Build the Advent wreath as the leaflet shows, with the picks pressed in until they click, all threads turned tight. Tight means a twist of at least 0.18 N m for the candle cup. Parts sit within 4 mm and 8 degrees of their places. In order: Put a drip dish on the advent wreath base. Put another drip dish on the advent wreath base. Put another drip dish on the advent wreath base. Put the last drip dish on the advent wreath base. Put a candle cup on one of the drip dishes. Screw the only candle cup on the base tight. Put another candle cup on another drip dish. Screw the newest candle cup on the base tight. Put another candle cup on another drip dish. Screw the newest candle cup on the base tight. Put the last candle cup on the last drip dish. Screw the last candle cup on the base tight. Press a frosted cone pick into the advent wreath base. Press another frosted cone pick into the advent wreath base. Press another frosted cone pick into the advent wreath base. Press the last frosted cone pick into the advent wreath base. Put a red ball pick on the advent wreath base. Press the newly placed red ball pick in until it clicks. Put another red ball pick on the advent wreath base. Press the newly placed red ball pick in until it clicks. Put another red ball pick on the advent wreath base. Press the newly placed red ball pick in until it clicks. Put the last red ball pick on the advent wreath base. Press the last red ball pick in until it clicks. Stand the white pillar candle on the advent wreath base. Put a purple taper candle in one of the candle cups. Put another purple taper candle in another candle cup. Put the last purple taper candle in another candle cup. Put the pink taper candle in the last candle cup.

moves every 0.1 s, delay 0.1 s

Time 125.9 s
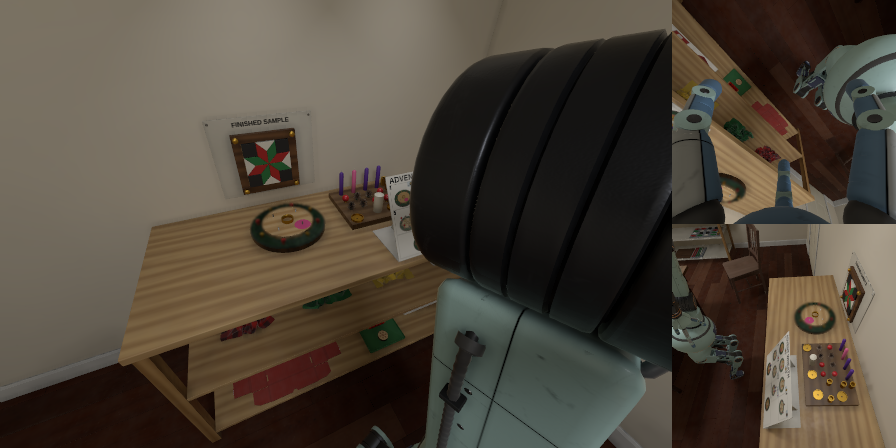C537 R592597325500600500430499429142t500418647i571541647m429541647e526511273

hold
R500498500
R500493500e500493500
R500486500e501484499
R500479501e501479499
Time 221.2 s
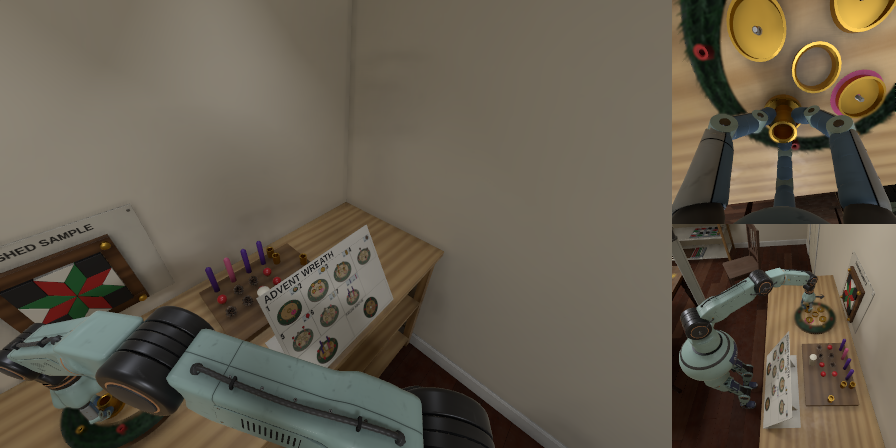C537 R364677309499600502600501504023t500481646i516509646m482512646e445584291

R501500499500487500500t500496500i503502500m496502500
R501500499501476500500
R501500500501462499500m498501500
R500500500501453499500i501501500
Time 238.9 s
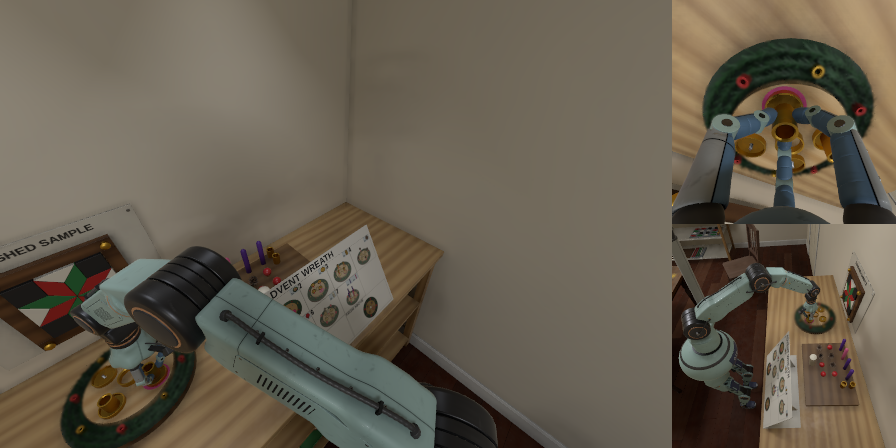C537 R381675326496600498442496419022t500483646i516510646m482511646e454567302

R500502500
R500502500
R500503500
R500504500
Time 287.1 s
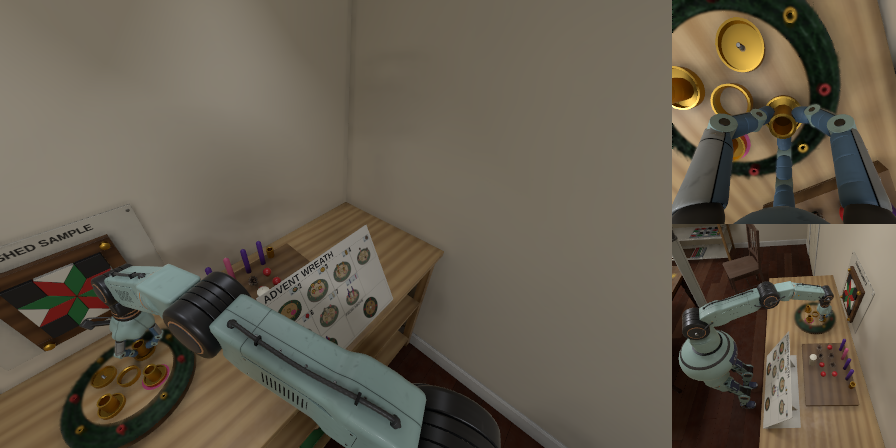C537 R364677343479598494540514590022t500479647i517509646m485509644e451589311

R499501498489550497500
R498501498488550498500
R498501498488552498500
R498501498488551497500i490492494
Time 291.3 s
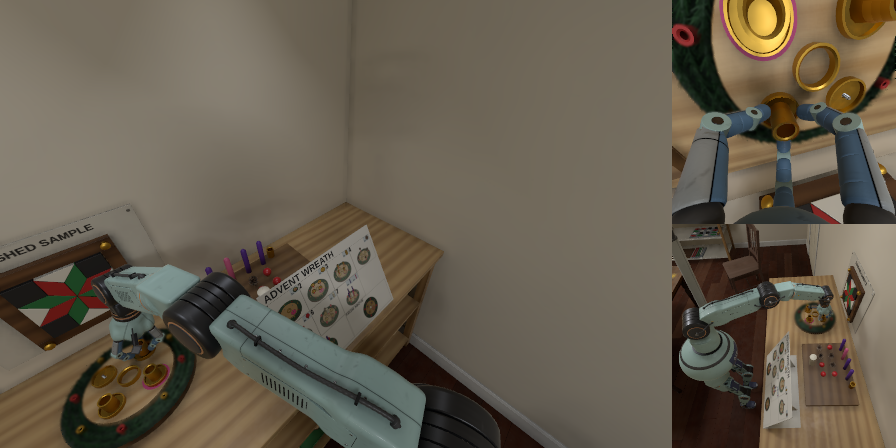C537 R364677342479598493408478467035t500474646i522512647m478513647e451589311

R500500500512447503500
R499500500512447503500
R500500500512447504500
R500500500512448504500
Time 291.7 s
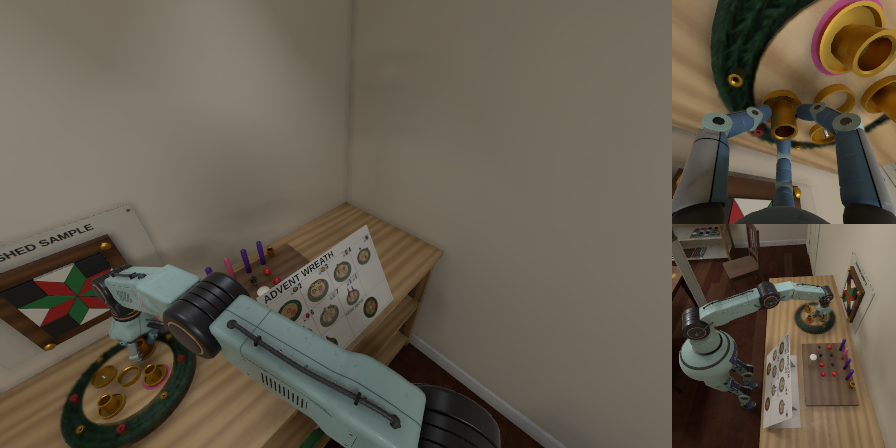C537 R363677342479598493462485409035t500475646i522512647m478513647e451588311

R500500500512447503500
R500500500512446503500
R500500500512447503500
R500500500512447504500
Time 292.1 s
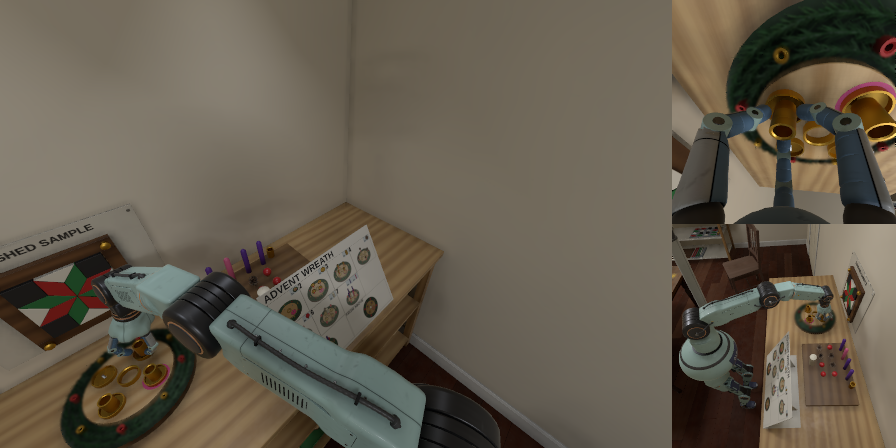C537 R363677343479598493531500405035t500475646i522512647m478513647e451589311

R500500500510452503500
R500500500506471502500
R500500500502490501500
hold
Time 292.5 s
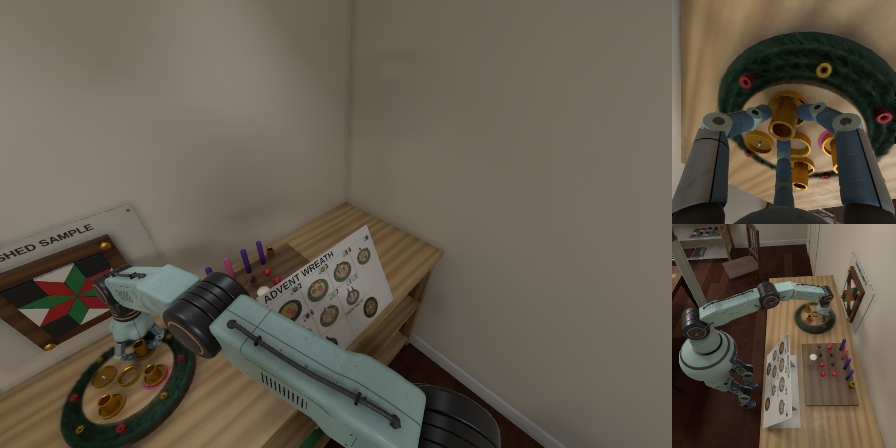C537 R363677342479598493576512436035t500475646i522512647m478513647e451589311

hold
R500500500500503500500t500504500i495497500m504498500
R500500500499505499500
R500500500498509499500t500504500i495497500m504498500
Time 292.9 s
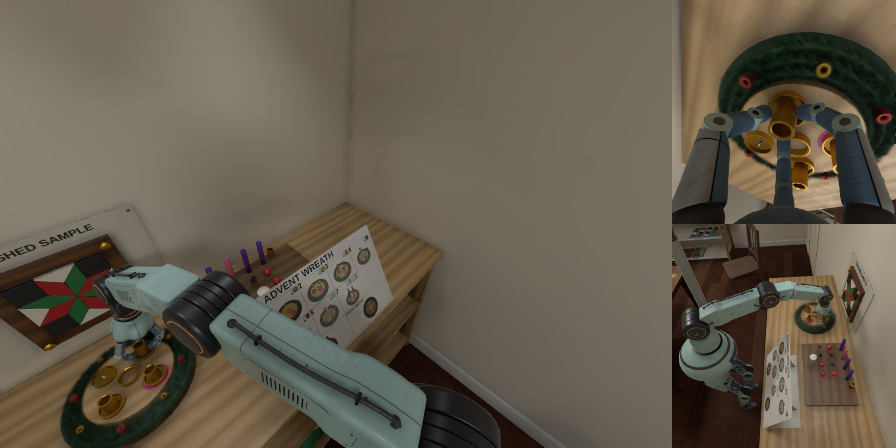C537 R364677342479598493574512434031t500477646i520511647m479512647e451588311

R500501500497513499500i499500499m504498500
R500500500495522499500t500499500m504498500
R500500499493531498500m504498500
R500500499491541497500t500503499i495498498m503498498
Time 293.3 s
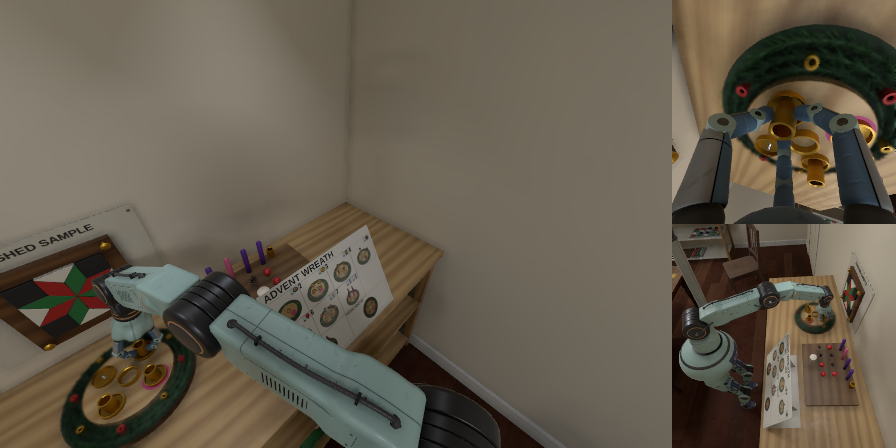C537 R364677342479598493554506416027t500478647i520511647m483511647e451589311

R500500500490547497500t500508497i490494496m508495495
R500500501489551497500t500512496i486492494m512492493
R500500501488552497500t500511495i487492494m512491493
R500500500489550497500m512490493
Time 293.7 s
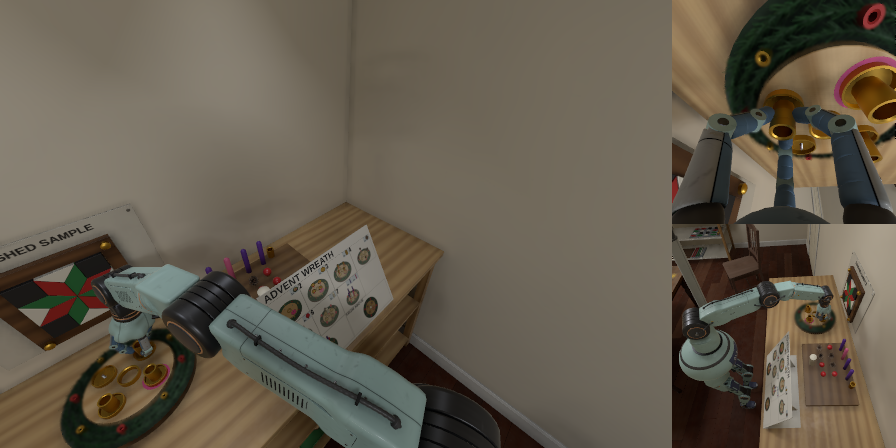C537 R363677342479598493477489403023t500480646i516510646m485512646e451588311

R500500500489551497500t500506497i491495496m508492495
R500500500488551497500t500506498i491494496
R501500499488551497500m507491495
R501500499488551497500
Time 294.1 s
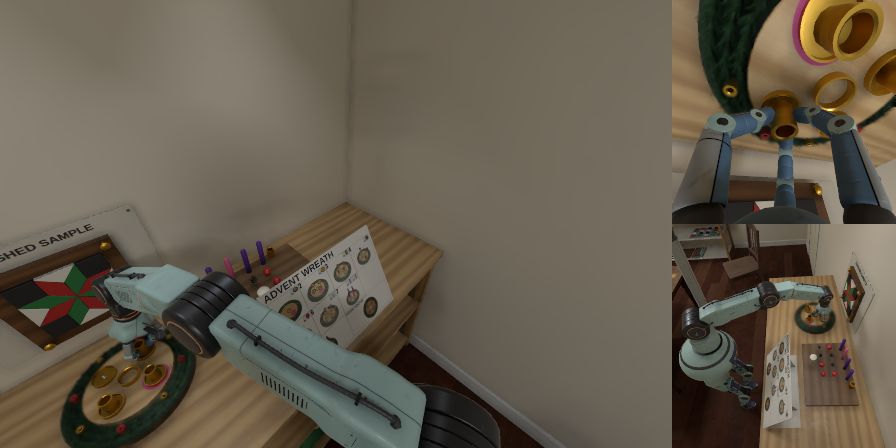C537 R363677343479598494422479441023t500480645i516510647m485512646e451588311

R500500499488550497500t500507498i490493494m509490494
R500501500488551497500t500508497i489492493m511490493
R500501499488551497500t500510496i487491492m512490493
R500501499488551497500
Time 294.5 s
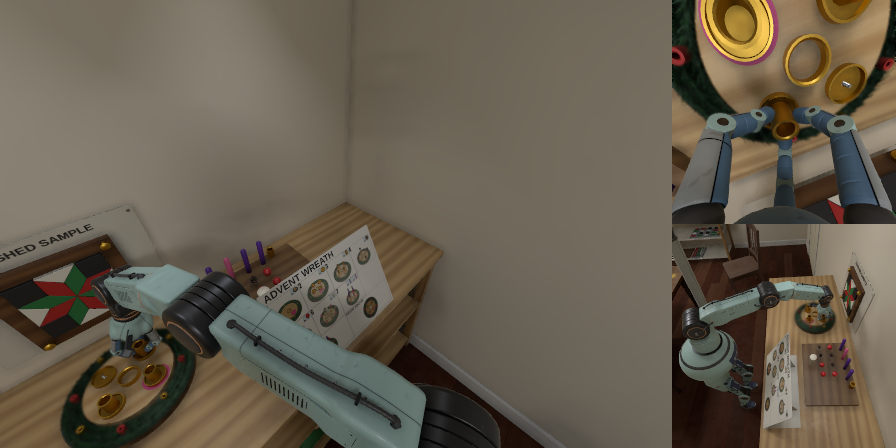C537 R363677343479598494405481524023t500480646i516510646m484511645e451589311

R500501499488551497500m510491495
R501501499488551497500
R500501499488551497500
R500500498488552497500
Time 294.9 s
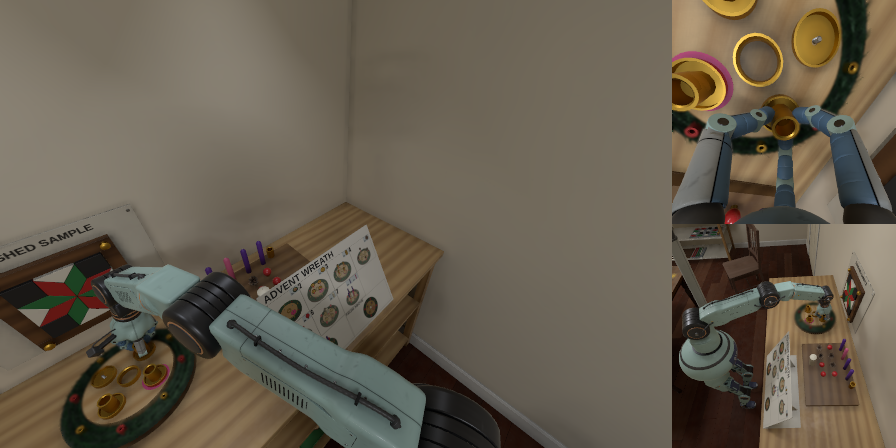C537 R363677343479598494449494586022t500479646i516510646m485511645e451589311

R500500498488550497500
R500501498488550497500
R500501498488551497500m508490496
R500501498488552497500
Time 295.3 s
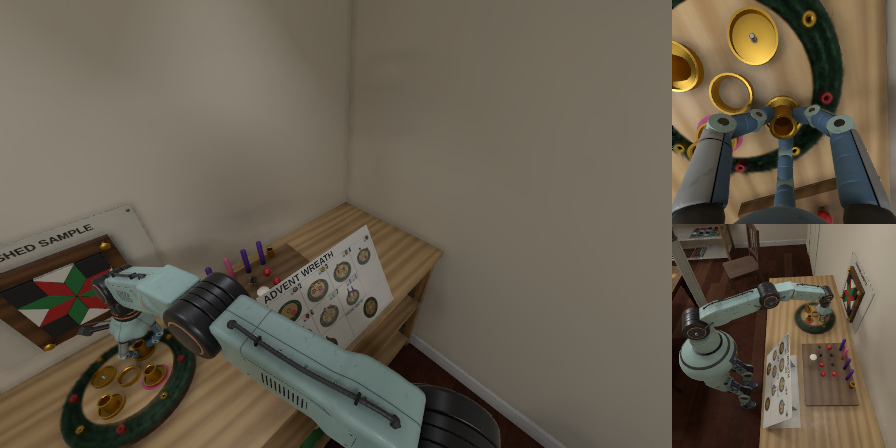C537 R363677343479598494513509599022t500479646i516509646m486511645e451589311

R499501498488551497500
R499501498488551497500
R499501498489550497500
R499501498489551497500
